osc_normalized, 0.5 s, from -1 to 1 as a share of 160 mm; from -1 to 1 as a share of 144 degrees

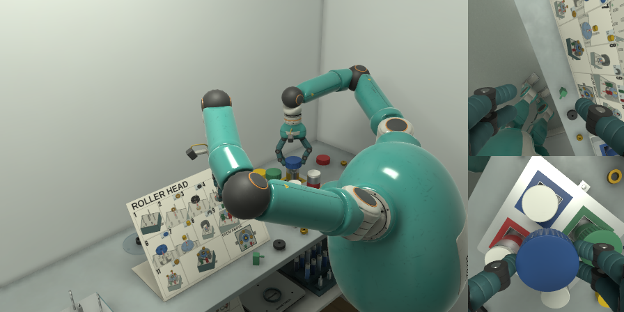R 365 -212 196, -4 1 -100, 95 32 -4, 49, tips 0 -33 145, 12 33 147, -12 33 147. L 376 266 341, 0 1 -100, 72 -69 0, 56, tips 0 37 145, 12 -36 146, -12 -36 146. Base. Camera -179 1151 979, 44 -77 -46, -88 -48 -4

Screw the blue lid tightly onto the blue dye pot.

[-0.112, 0.251, -0.063, 0.008, -0.002, 0.205, 0.46, 0.000, 0.000, 0.000, 0.000, 0.000, 0.000, 0.000, 0.000, 0.000, 0.000, 0.000, 0.000, 0.000, 0.000, 0.000, 0.10, 0.000, 0.000, 0.000, 0.000, 0.000, 0.000, 0.000, 0.000, 0.000, 0.000, 0.000, 0.000]
